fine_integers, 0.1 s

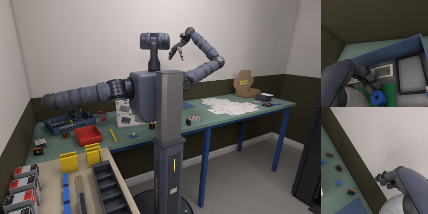R 357 -380 462, 0 0 -100, 91 42 0, 96, tips 15 -12 123, 21 106 124, 4 106 125, -13 107 122, -28 104 102. L 524 388 40, 1 -1 -100, -77 -64 0, 29, tips 15 -25 124, 24 -68 125, 7 -69 125, -10 -40 66, -21 -39 59. Base. Camera -876 536 547, 81 -51 -31, -53 -85 1
35706,-37967,46241,16917,26450,-29,9600,1495,-1205,12306,2110,10565,12424,396,10633,12532,-1253,10669,12163,-2813,10436,10222,52430,38838,3964,28422,-13321,136,2885,1529,-2478,12438,2359,-6838,12534,659,-6887,12515,-978,-4041,6580,-2139,-3893,5933,0,0,0

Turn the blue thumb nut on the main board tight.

35754,-37991,46223,16923,26457,-28,9600,1492,-1200,12307,2113,10562,12425,393,10631,12533,-1256,10666,12164,-2815,10434,10224,52431,38844,3953,30772,-6323,5,2871,1558,-2522,12440,2431,-6860,12535,658,-6893,12511,-983,-4017,6522,-2067,-3904,5898,-6,0,0
